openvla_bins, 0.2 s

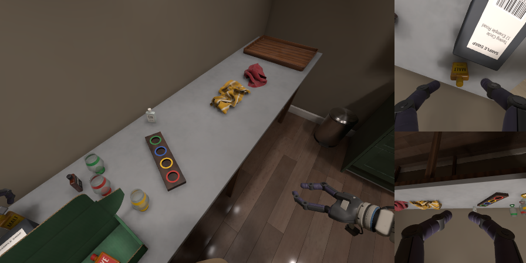R 324 183 570, -48 -10 87, -81 44 -40, 26, tips 0 -22 146, 0 21 147. L -616 257 567, -27 60 75, -16 74 -65, 68, tips 0 42 147, 0 -42 147. Base. Head -11 48. Camera 1596, 0 -67 -74

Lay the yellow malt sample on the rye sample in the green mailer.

128 128 128 128 128 128 53 128 128 128 128 128 128 125 130 130 126 127 131 137 128 128 128 128 128 128 128 128 128 128 128
